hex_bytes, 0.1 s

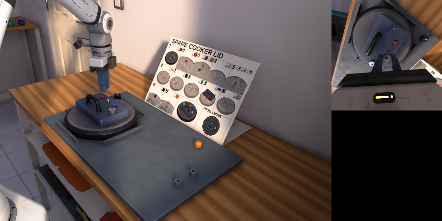R -206 413 909, 0 100 0, 20 0 98, 24. Base. Camera 557, 1 48 87, 100 -3 0

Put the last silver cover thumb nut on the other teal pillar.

8CF87683680880971AFF6800800800
